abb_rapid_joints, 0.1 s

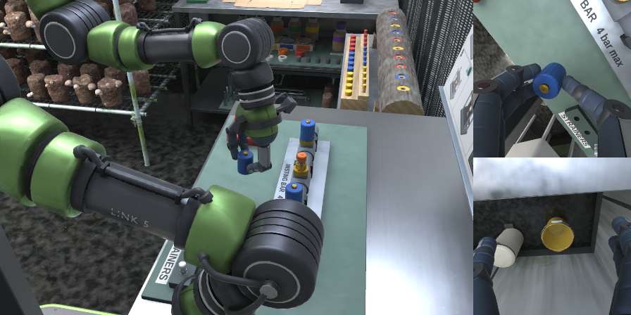R joints 5 45 32 -3 -116 -5, 624 -271 88, 0 0 -100, 100 0 0, 126, tips 0 -75 146, 12 74 147, -12 74 147. L joints -11 21 78 11 -83 146, 580 128 117, -24 25 -94, 65 -67 -34, 22, tips 0 19 145, 12 -21 147, -12 -20 146. Torso joints 829. Base. Camera 728 -549 617, -20 79 -58, 98 21 -4
T_ROB_R: MoveAbsJ [4.6,44.6,31.7,-3.3,-116.1,-5.0], vmax, fine, tool0;
T_ROB_R: g_MoveTo 126.1;
T_ROB_R: Set_thumb [0.0,-74.9,145.6];
T_ROB_R: Set_index [11.5,73.6,146.7];
T_ROB_R: Set_middle [-11.5,73.6,146.7];
T_ROB_L: MoveAbsJ [-11.2,20.9,78.4,11.2,-82.6,145.5], vmax, fine, tool0;
T_ROB_L: g_MoveTo 22.2;
T_ROB_L: Set_thumb [0.0,18.8,145.0];
T_ROB_L: Set_index [11.5,-20.7,146.9];
T_ROB_L: Set_middle [-11.5,-20.4,146.4];
Set_torso [829.4];
Set_base [0.0,0.0,0.0];

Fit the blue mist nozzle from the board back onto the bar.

T_ROB_R: MoveAbsJ [4.6,44.8,31.2,-3.3,-115.9,-5.0], vmax, fine, tool0;
T_ROB_L: MoveAbsJ [-8.9,27.3,74.0,12.5,-84.7,143.7], vmax, fine, tool0;
T_ROB_L: g_MoveTo 7.8;
T_ROB_L: Set_thumb [0.0,8.4,141.6];
T_ROB_L: Set_index [11.5,-12.4,144.6];
T_ROB_L: Set_middle [-11.5,-13.2,144.5];
